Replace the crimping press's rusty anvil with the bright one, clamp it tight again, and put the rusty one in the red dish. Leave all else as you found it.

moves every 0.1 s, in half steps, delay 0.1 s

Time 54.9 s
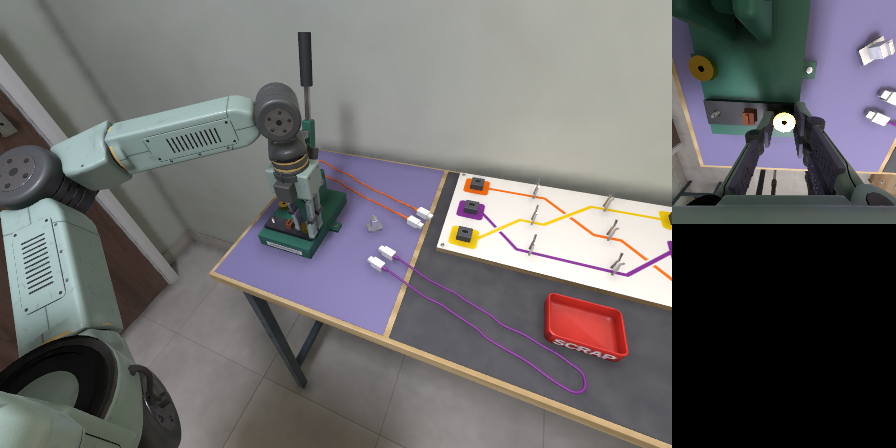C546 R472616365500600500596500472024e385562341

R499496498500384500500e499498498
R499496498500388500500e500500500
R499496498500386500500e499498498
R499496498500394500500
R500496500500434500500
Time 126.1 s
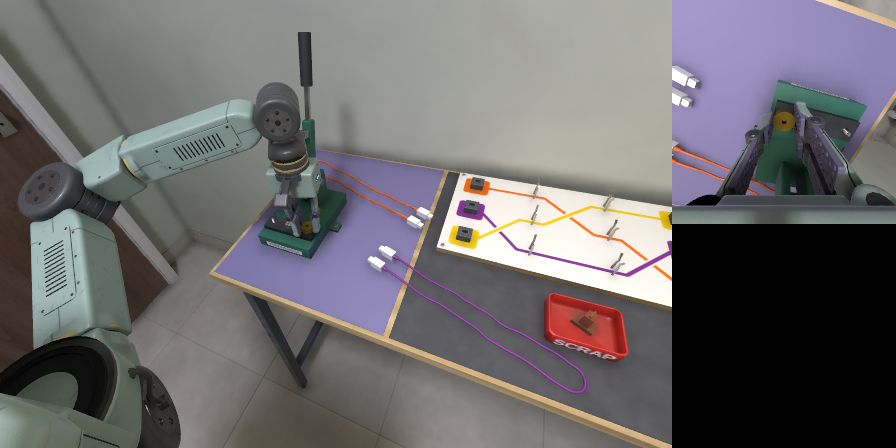C546 R472616365500600500404500528025e386572344

R500502500501566502500
hold
R500502500500504500500
hold
hold
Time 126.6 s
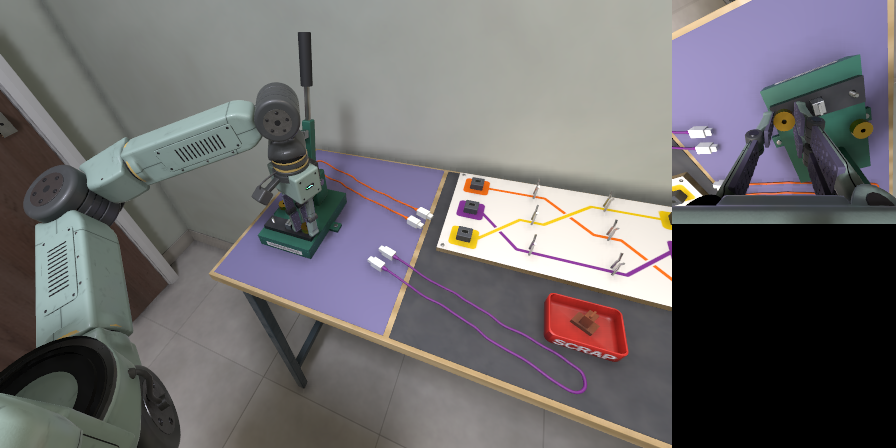C546 R472616365500600500430500571025e386574345

R500502500500452500510
R500502500500406500508
R500502500500388500500
R500502500500386500500
R500502500500386500500e499454482
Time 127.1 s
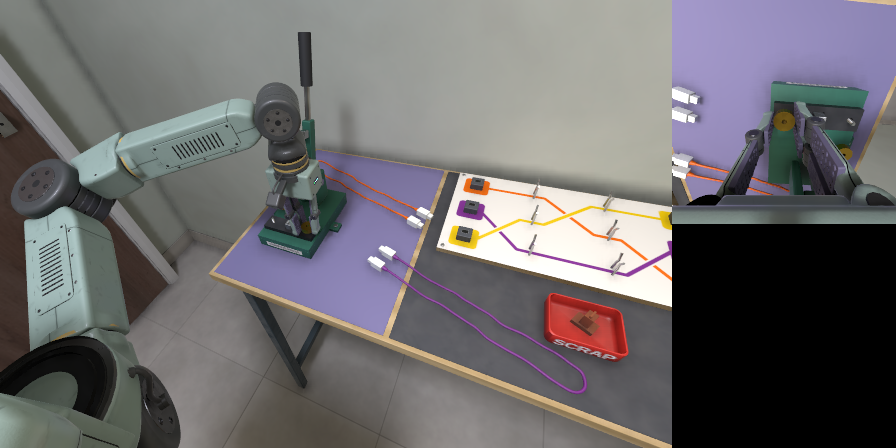C546 R472616365500600500403500525025e385569343

R500502500500386500500
R500500500500386500500e502486495
R500498500500386500500e500500500
R501500502500388500500e499506503
R500500500500386500500e500500500
